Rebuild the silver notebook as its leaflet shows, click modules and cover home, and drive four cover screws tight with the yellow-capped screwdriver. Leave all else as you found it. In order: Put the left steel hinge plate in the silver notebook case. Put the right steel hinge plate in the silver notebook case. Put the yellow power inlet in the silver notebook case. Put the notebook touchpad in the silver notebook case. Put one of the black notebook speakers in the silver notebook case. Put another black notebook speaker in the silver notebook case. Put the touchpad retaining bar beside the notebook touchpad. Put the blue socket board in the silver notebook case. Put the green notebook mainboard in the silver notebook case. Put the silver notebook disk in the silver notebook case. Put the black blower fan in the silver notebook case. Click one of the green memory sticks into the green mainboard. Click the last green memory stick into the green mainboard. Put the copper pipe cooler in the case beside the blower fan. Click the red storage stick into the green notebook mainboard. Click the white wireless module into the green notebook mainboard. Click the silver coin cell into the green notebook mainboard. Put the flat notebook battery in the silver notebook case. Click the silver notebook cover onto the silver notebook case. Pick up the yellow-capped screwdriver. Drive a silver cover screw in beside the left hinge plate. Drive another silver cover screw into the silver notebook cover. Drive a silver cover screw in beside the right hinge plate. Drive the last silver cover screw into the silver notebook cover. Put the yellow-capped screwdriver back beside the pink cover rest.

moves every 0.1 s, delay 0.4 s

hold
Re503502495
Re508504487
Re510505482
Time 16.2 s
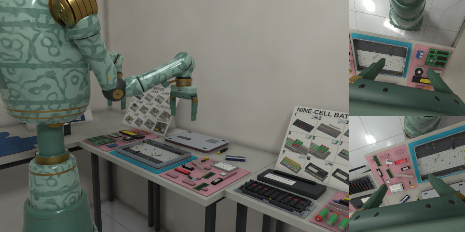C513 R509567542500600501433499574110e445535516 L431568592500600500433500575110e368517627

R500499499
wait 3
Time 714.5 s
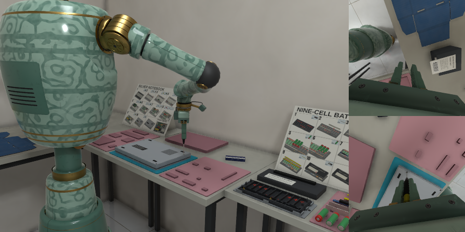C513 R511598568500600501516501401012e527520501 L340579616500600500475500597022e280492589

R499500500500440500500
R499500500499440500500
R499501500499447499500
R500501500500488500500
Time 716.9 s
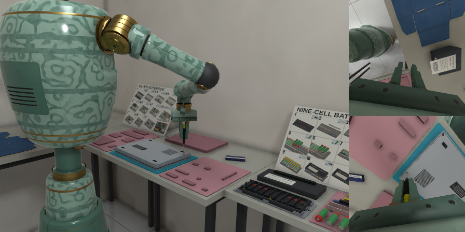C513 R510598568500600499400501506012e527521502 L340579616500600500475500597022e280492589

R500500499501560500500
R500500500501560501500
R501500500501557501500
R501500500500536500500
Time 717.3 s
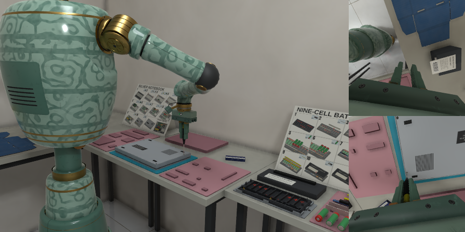C513 R510598568500600499452500588012e527522501 L340579616500600500475500597022e280492589

R500500500500514500500
hold
hold
hold
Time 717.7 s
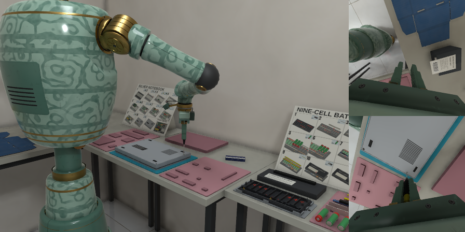C513 R510598568499600500521500598012e527522501 L340579616500600500475500597022e280492589

hold
hold
R500499500500475500500
R500498500500451500500
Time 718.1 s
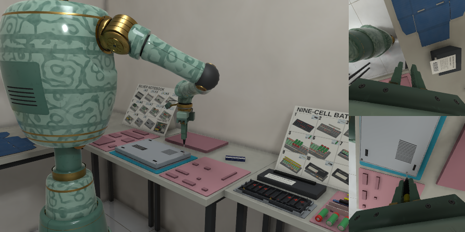C513 R510598568499600500526500597012e527522501 L340579616500600500475500597022e280492589

R500497500499440500500
R499497500499440499500
R499499500499440499500
R500500499499439500500
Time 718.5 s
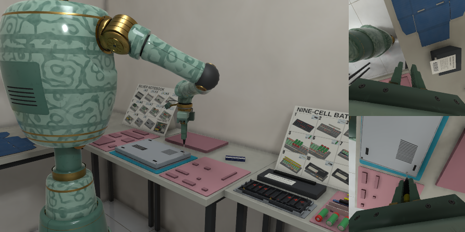C513 R510598568499600500492500600012e527522501 L340579616500600500475500597022e280492589

R500499499499440500500
R500499499500440500500
R500500499500439500500
R500500499500439500500
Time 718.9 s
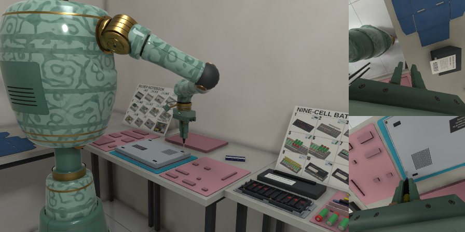C513 R510598568500600499425501566012e527521502 L340579616500600500475500597022e280492589

R500500500499439499500
R500499500499440499500
R500499500500439500500
R501500500500440501500
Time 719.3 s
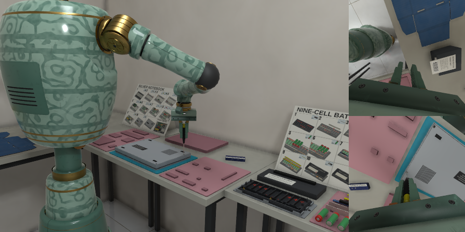C513 R510598568500600499401500483012e527521501 L340579616500600500475500597022e280492589

R501500500499439500500
R500500500499440500500
R499499500500439500500
R500499500500439500500
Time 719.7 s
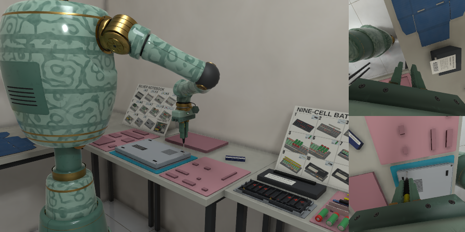C513 R510597568500600500461501408012e527521501 L340579616500600500475500597022e280492589

R500499500500439499500
R500500500499440499500
R500500500499440500500
R500500500499443500500
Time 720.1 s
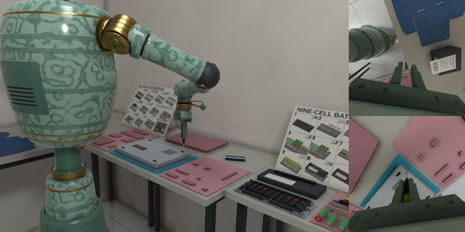C513 R510597568500600501547501412012e527520501 L340579616500600500475500597022e280492589

R500499500500464500500
R500499500500486500500
hold
hold
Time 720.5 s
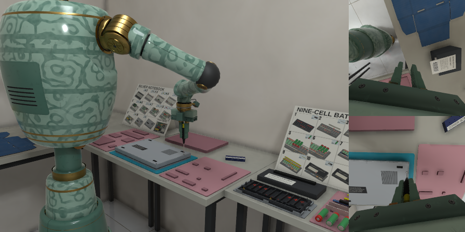C513 R510598568500600500595500469012e527520501 L340579616500600500475500597022e280492589

hold
hold
hold
hold
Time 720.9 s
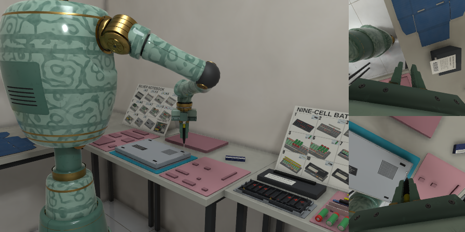C513 R510597568500600500600500490012e527520501 L340579616500600500475500597022e280492589

hold
R500501500500487500500
R499502500500474500500
R499502500500469500500
R500501500500476500500
R500500499501507500500
R500500499501540501500
R500500499501557501500
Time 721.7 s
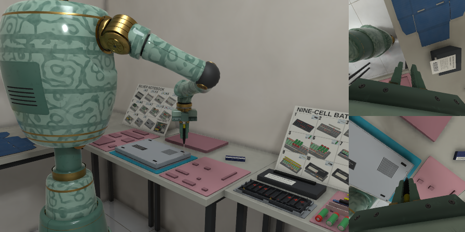C513 R510598568500600500598500520012e527521501 L340579616500600500475500597022e280492589

R500500500500561501500
R500500500500561500500
R500500499500560500500
R500500499500560500500
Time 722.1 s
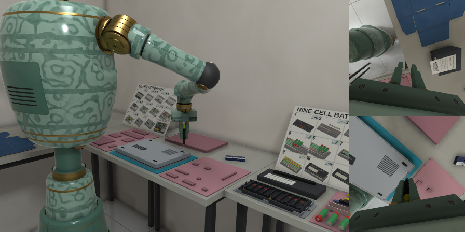C513 R510598568499600501600501491012e527521500 L340579616500600500475500597022e280492589

R500500499500561500500
R500500500500561500500e501498503
R500500500500561500500
R499500500500561500500
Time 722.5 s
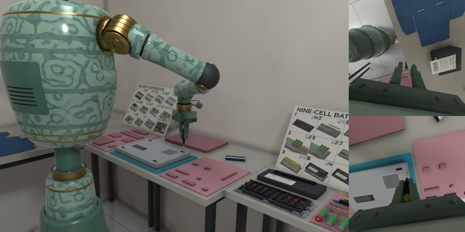C513 R510598568500600501556501417012e527521500 L340579616500600500475500597022e280492589

R499500500501561499500
R499500499501561500500
R500500499501561500500
R500500500501560500500
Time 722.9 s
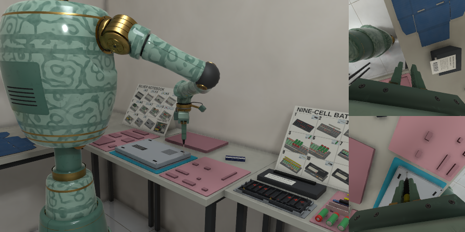C513 R510598568501600500470500404012e527521501 L340579616500600500475500597022e280492589

R500500500501561501500
R500500500501561501500
R500500499501561501500
R500500500500560500500
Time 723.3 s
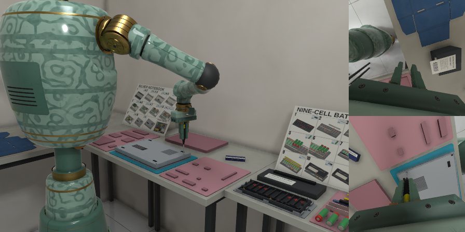C513 R510598568501600499407501463012e527522501 L340579616500600500475500597022e280492589

R501499500500561500500
R501499500500561500500
R501500500501561500500
R500500500501561500500
